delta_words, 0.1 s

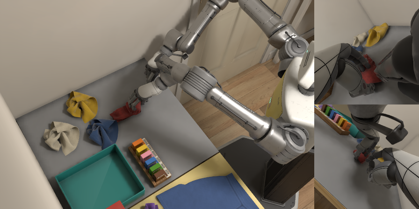R 58 1474 1037, -22 94 -25, -63 -34 -70, 0, tips 27 86 101, 32 119 131, 5 44 71, -10 41 63. L -4 1480 915, -25 96 -11, 87 28 41, 41, tips 14 -24 134, 25 -80 135, 6 -82 135, -11 -79 131. Base. Camera 1504, 5 85 52, 100 -6 0

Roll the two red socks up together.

R right 0t500500501i500500500m500500500r500500500 L left 1 down 1 near 1 tipnear 1 close 6t500498500i500505500m500505500r500503500 B500500500
